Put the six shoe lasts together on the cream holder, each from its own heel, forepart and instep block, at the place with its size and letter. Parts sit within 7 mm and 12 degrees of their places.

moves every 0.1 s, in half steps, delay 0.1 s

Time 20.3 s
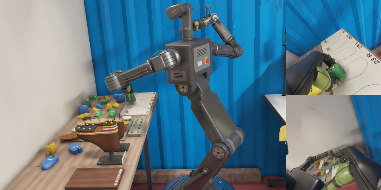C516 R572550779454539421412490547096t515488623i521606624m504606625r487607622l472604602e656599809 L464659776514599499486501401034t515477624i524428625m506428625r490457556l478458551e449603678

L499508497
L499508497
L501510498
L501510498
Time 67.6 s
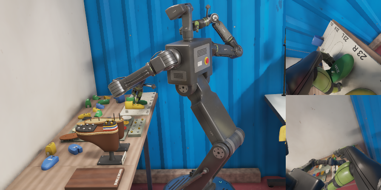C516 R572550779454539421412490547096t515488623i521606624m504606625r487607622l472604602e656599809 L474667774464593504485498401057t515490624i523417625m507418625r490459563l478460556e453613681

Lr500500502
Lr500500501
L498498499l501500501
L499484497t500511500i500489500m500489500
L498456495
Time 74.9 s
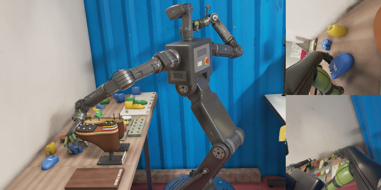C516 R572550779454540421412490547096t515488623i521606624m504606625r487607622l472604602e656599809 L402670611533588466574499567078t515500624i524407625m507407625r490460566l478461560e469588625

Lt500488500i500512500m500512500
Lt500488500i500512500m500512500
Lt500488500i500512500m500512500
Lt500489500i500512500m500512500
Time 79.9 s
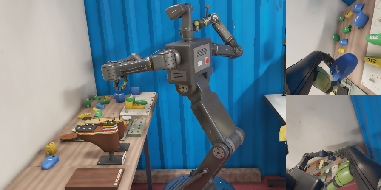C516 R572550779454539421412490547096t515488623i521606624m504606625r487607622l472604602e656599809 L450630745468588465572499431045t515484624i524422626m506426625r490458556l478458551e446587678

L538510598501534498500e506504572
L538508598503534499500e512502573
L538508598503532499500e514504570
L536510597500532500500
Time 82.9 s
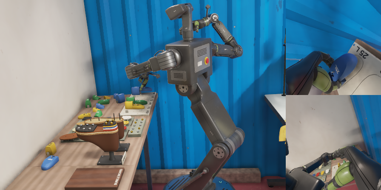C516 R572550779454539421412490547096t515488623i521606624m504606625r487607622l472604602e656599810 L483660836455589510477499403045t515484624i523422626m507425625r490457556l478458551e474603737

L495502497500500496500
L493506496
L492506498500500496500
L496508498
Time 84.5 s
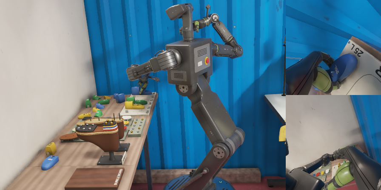C516 R572550779454539421412490547096t515488623i521606624m504606625r487607622l472604602e656599810 L482667837457590510476500403045t513484624i523423625m507426625r490457556l478458551e475606737

L496520496t506464489i499520495
L496524496e511518501
L496524496e510520498
L496498498e499494502
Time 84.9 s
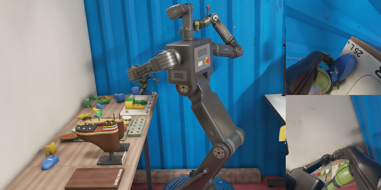C516 R573550779454539421412490547096t515488623i521606624m504606625r487607622l472604602e656599810 L482668837457590511477501403045t513485624i523424625m506426624r490457556l478458551e476607737

Le498492504
Lt505463490i498519496m499516495
hold
L498502495
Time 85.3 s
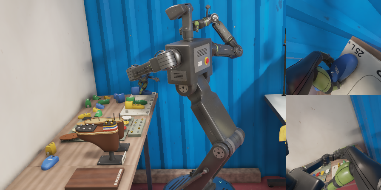C516 R572550779454539421412490547096t515488623i521606624m504606625r487607622l472604602e656599810 L482667837457590510477500403045t514485624i524424625m506426624r490457556l478458551e476606737

hold
L499498497
Lt503463489
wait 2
Lt502477495i499512498m500510497
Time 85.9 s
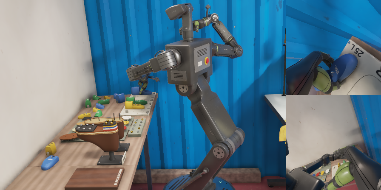C516 R572550779454539421412490547096t515488623i521606624m504606625r487607622l472604602e656599810 L482667837458590510477499403045t514485624i523424625m506426624r490457556l478458551e476606737

L497500496t500496500i500502500m500502500
L496500494t500502500i500498500m500498500
Lt500503500i500496500m500496500
Lt501507500i500492500m500492500r500501501l500501501
Lt501508500i500490500m500490500r500501502l500500503
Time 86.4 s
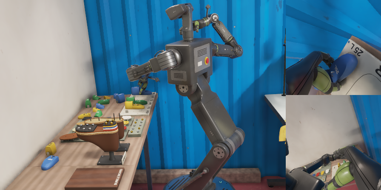C516 R572550779454539421412490547096t515488623i521606624m504606625r487607622l472604602e656599810 L481668836457590510477499403051t514488624i523420625m506423625r490457556l478458551e475606737

Lt501504500i500496500m500493500r500502507l500501504
Lt501500500l501503504
Lr500503508l501502505
Lm500500501r500502508
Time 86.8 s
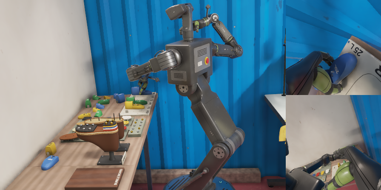C516 R572550779454539421412490547096t515488623i521606624m504606625r487607622l472604602e656599810 L482667836457590510477499403063t515493624i523414625m506415625r490459562l478461556e475606737

L498488499t500499500r500500507
L496462498r500498506l500500502
L490434493r500499504
L477416479499498497500r500500499
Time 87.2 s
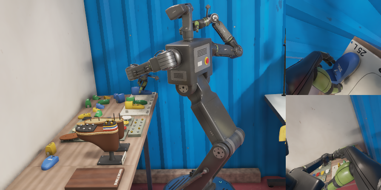C516 R572550779454539421412490547096t515488623i521606624m504606625r487607622l472604602e656599810 L481662836457590510477499403062t515492624i523415625m506415626r490460570l479461559e474605736

L454422463499496497500r500500496
L431446450500494496500r500500495e447468453
L415474442499492493500r500500498
L409494436499490493500r500500499
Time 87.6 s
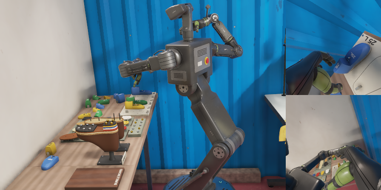C516 R572550779454539421412490547096t515488623i521606624m504606625r487607622l472604602e656599810 L469649828459591508480500402062t515492624i523415625m506415626r490460567l478461560e465597729

L409504436499490493500
L409508436499492493500
L411508437498492495500e470496440
L411508437498490495500e474494444
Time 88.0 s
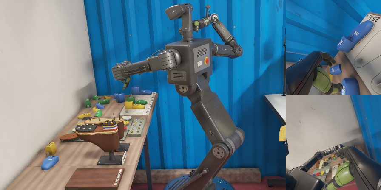C516 R572550779454539421412490547096t515488623i521606624m504606625r487607622l472604602e656599810 L449650814464593505487500401062t515492624i523415625m506415626r490460567l478461560e456598715

L409506436499490493500e479498444
L409508436499492493500e483500449
L409510436499492493500e487500451
L411508437500492496500
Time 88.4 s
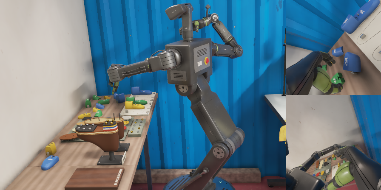C516 R572550779454539421412490547096t515488623i521606624m504606625r487607622l472604602e656599809 L430653801468595501494499400062t515492624i523415625m506415626r490460567l478461560e451597703

L412510435500492496500
L412512435500492496500
L418518441498492495500
L436524454498494495500
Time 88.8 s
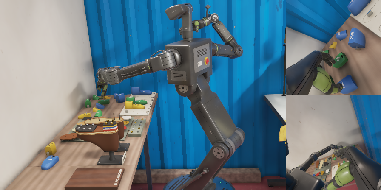C516 R572550779454539421412490547096t515488623i521606624m504606625r487607622l472604602e656599810 L410655787472596499500499400062t515492624i523415625m506415626r490460567l478461560e449598694

L457524469500494496500
L480510486
hold
hold
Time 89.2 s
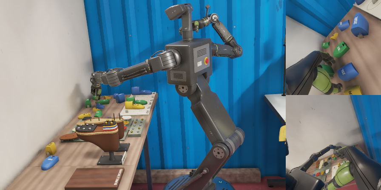C516 R572550779454539421412491547096t515488623i521606624m504606625r487607622l472604602e656599810 L403660782475597498503499400062t515492624i523415625m506415626r490460567l478461560e449600694

hold
hold
L501512498
L503524499
L504532500
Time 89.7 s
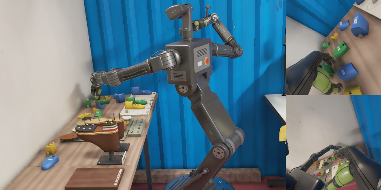C516 R572550779454539421412490547096t515488623i521606624m504606625r487607622l472604602e656599810 L403660782474597498503499400062t515492624i523415625m506415626r490460567l478461560e449601694

L503534499502500501500
L501536498
L501534498e506512510
L501518498
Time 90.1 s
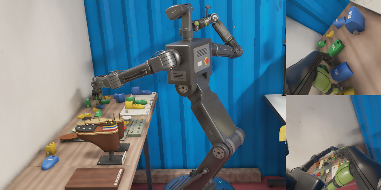C516 R572550779454539421412490547096t515488623i521606624m504606625r487607622l472604602e656599810 L403668782474597499503499400062t515492624i523415625m506415626r490460567l478461560e451605695

hold
hold
Lt500493500i500506500m500506500
Lt500487500i500512500m500512500
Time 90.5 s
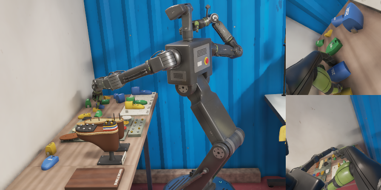C516 R572550779454539421412490547096t515488623i521606624m504606625r487607622l472604602e656599809 L403671782474597499503499400062t515492624i523415625m506415626r490460567l478461560e451605696

Lt500488500i500512500m500512500
Lt500489500i500512500m500513500
Lt500502500i500501500m500501500
Lt501495499i500502499m500502498r500500499l501500499
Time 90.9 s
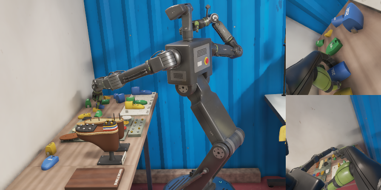C516 R572550779454539421412490547096t515488623i521606624m504606625r487607622l472604602e656599809 L403671782474597499503500400042t515483625i524426626m506427626r490460567l478461560e451605696

Lt501487498i499503499m500503498r500500497l501500497
Lt502482497i499506499m500506498
Lt501484497i499507499r500500497l501500497
Lt501484497i499510499m500509498r500500497l501500497
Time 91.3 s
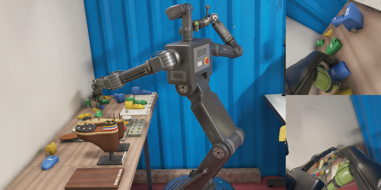C516 R572550779454539421412490547096t515488623i521606624m504606625r487607622l472604602e656599809 L403671782474597499503499400041t515481624i523425625m506426625r490460564l479461557e451605696

Lr500500497
Lr500500497l500500498
Lr500500497l500500498
L501496498
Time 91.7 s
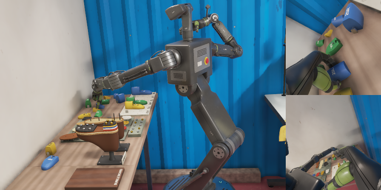C516 R572550779454539421412490547096t515488623i521606624m504606625r487607622l472604602e656599809 L403671782474597499503500400040t515482624i523426626m506427625r490460560l479461554e451605696

L501472498r500499497l500499498
L506444501
L528426516
L554428531500504500500
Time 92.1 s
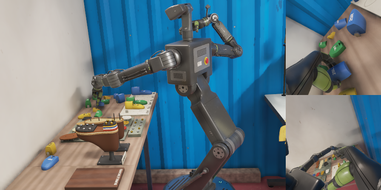C516 R572550779454539421412491547096t515488623i521606624m504606625r487607622l472604602e656599809 L404663783474597499503500400040t515482624i523426626m506427625r490459557l479460552e450603695

L571442545500506500500i500508498r499499499l500499499
L579458551500506500500e498476526
L584470556500506500500
L586476557500506500500r500498499l500499500
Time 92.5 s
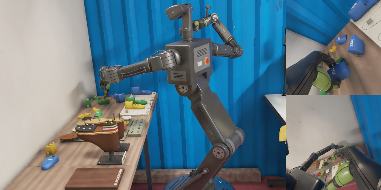C516 R572550779454539421412490547096t515488623i521606624m504606625r487607622l472604602e656599809 L420652794474597500499500400040t515482624i524426625m506427625r490459556l478459551e449597696

L587480555500506500500
L587478555500506500500
L587478555501508498500e515488550
L587478555501508498500
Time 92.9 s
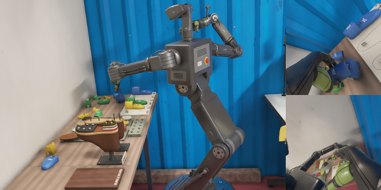C516 R572550779454539421412490547096t515488623i521606624m504606625r487607622l472604602e656599809 L439648806474597501494499400040t515482624i524426625m507427625r490457556l478458551e451595705

L584478556500506500500
L586478557502506501500
L587478555502506501500
L587482555500508500500
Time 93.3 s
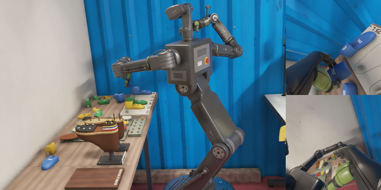C516 R572550779454539421412490547096t515488623i521606624m504606625r487607622l472604602e656599809 L457644819474597502489500401040t515482624i524426625m507427625r490457556l478458551e456593718

L587490555500508500500e542490564
L585502554500506500500
L575528547500506500500
L560556537
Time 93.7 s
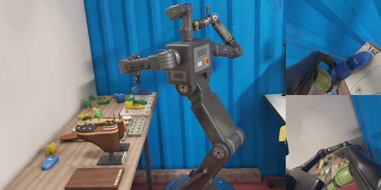C516 R572550779454539421412490547096t515488623i521606624m504606625r487607622l472604602e656599810 L476644832474597503484499401040t515482624i524426625m507427625r490457556l478458551e465592731

L536566522503502499500
L516558508503502499500
L504534497
hold
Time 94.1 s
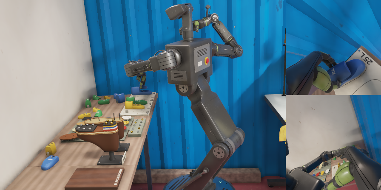C516 R572550779454539421412490547096t515488623i521606624m504606625r487607622l472604602e656599810 L483657837475597504482499402040t515482624i524426625m507427625r490457556l478458551e473599737

hold
L501496498
hold
L498500499500496500500
L493502501499492502500
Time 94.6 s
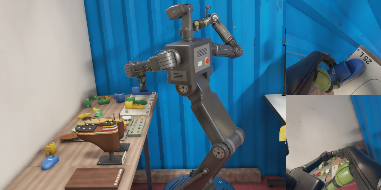C516 R572550779454539421412490547096t515488623i521606624m504606625r487607622l472604602e656599810 L482657837475597504482500402040t515482624i524426625m507427625r490457556l478458551e473600737

L493504501499492502500
L496506500500494500500
L499508497
L499508497t502483497m499508498
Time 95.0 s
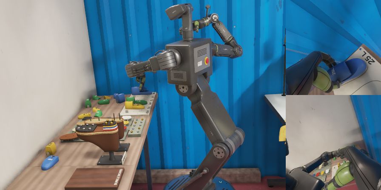C516 R572550779454539421412490547096t515488623i521606624m504606625r487607622l472604602e656599810 L481659837474597502487499401040t515482624i524426625m507427625r490457556l478458551e475601738

L499508497
L500512496
L500516496
L497520496
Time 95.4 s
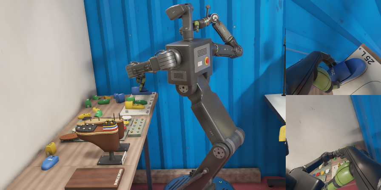C516 R572550779454539421412490547096t515488623i521606624m504606625r487607622l472604602e656599810 L481660837474596503488499401040t515482624i524426625m506427625r490457556l478458551e475601738

L497520496
L498518495
L498518495
L498522495
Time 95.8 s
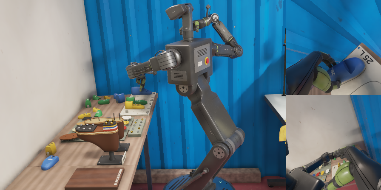C516 R572550779454539421412490547096t515488623i521606624m504606625r487607622l472604602e656599810 L481662837474596503488500401040t514482624i524426625m506427625r490457556l478458551e475603738

L496524494
L498500499500500500500t502483497i499508499
L496498498498500499500
L498502499
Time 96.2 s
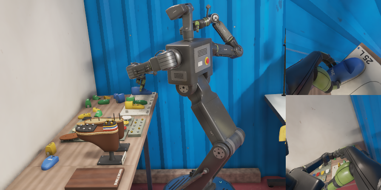C516 R572550779454539421412490547096t515488623i521606624m504606625r487607622l472604602e656599810 L481662837473596503488500401040t514482624i524426625m506427625r490457556l478458551e475603738

hold
hold
hold
L498500495t501485498i500507499
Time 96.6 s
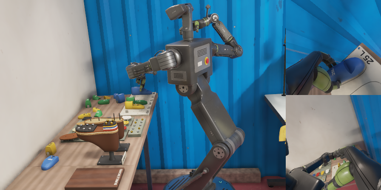C516 R572550779454539421412490547096t515488623i521606624m504606625r487607622l472604602e656599810 L481662837474597503488500401040t515482624i523426625m506428625r490457556l478458551e476603738

Lt500493499i500503499m500503499
L497498496t500501500i500499500m500499500
L497494496t500502500i500497500m500497500
L498472495t500504500i500495500m500496500
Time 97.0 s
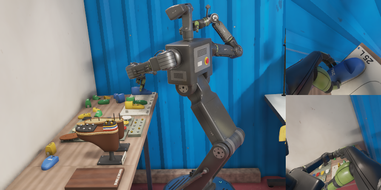C516 R572550779454539421412490547096t515488623i521606624m504606625r487607622l472604602e656599810 L481662837474597503487500401042t514483624i524425625m506427625r490457556l478458551e475603738

L497450492t500509500i500490500m500488500r500501502l500501501
L493444483499510502500t500507500i500493500m500490500r500502506l501502505
L488454471498520504500t501504500m500494500r500501505l500501503
L481468466498528504500i500499500r500501503l501502505
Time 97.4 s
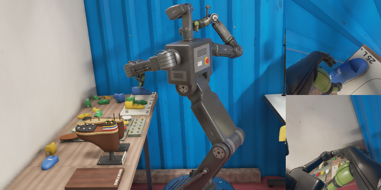C516 R572550779454539421412490547096t515488623i521606624m504606625r487607622l472604602e656599810 L480654836474596503485499401059t514491624i524416625m506417626r490458558l478459553e472599736

L480480463498534504500r500500502l501501504
L478486460498536504500r500500502
L476488454496534503500r500500502l500500502
L472492448496534503500r500500502e469496460
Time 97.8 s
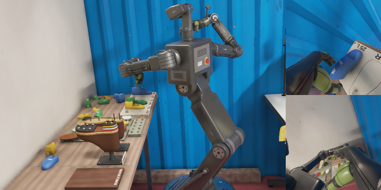C516 R572550779454539421412490547096t515488623i521606624m504606625r487607622l472604602e656599810 L476649828472596509462497408061t515491624i524416625m506416626r490459562l479461558e464597729

L470496444498536504500r500500502l500500501e469496455
L469498446498536504500r500500502
L471500447498536504500
L472502450498536504500r500501501
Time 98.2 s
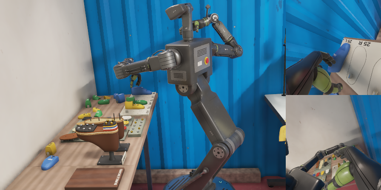C516 R572550779454539421412490547096t515488623i521606624m504606625r487607622l472604602e656599809 L469648817473595514439494421061t515491624i524416625m506416626r490459565l478461559e457597719

L473502451496536503500
L475500452496534503500
L473500451498534504500
L472500452497536505500
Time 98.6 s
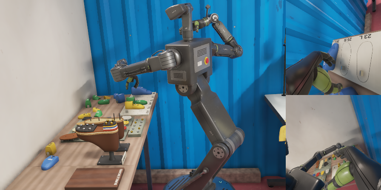C516 R572550779454539421412490547096t515488623i521606624m504606625r487607622l472604602e656599809 L464649807475595520421492439061t515491624i524416625m506416626r490460566l478461559e454598711

L472502452497536505500
L472502452498536504500
L473502451498534504500
L473500451498534504500e491492487
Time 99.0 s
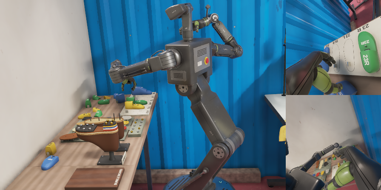C516 R572550779454539421412490547096t515488623i521606624m504606625r487607622l472604602e656599809 L458649798478594525408488463061t515491624i524416625m506416626r490460566l478461559e452599706

L472500452497536505500e493488487
L472500452497536505500
L472502452496534503500
L472502452496534503500
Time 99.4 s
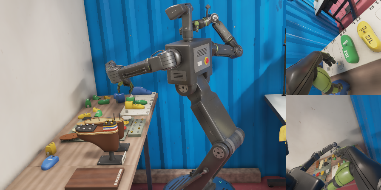C516 R572550779454539421412490547096t515488623i521606624m504606625r487607622l472604602e656599809 L452650788482594529402485489061t515491624i524416625m506416626r490460566l478461559e451598702

L472500452498536504500
L472500452497536505500
L472500452497534505500
L472500452498534504500
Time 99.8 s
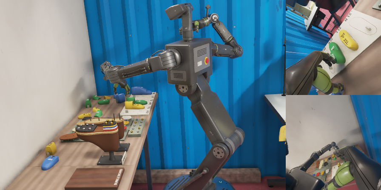C516 R572550779454539421412490547096t515488623i521606624m504606625r487607622l472604602e656599809 L446651778488594531403483515061t515491624i524416625m506416626r490460566l478461559e450597700

L472500452498534504500
L476500459498530504500
L482500469498524504500
L491500482e496490498
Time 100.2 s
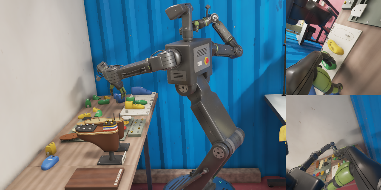C516 R572550779454539421412490547096t515488623i521606624m504606625r487607622l472604602e656599809 L441651768493594533410480539061t515491624i524416625m506416626r490460566l478461559e449596697

L497500492
L500498496500500500500
hold
B500500499
L501498498 B504502490
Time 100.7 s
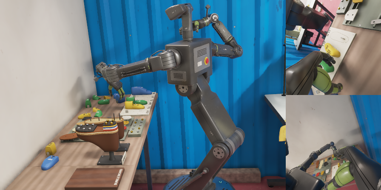C516 R572550779454539421412490547096t515488623i521606624m504606625r487607622l472604602e656599810 L439651766495594533413480544061t515491624i524416625m506416626r490460566l478461559e449595697

B511505474
B519508456
B524509444
B526510439
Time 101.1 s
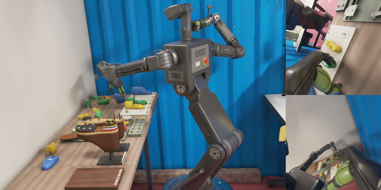C516 R573550779448539424416490553096t515488623i521606624m504606625r487607622l472604602e658599804 L440650776497594533416479550061t515491624i524416625m506416626r490460566l479461559e443595706

B524510442
B520508451
B514506465
B507503483
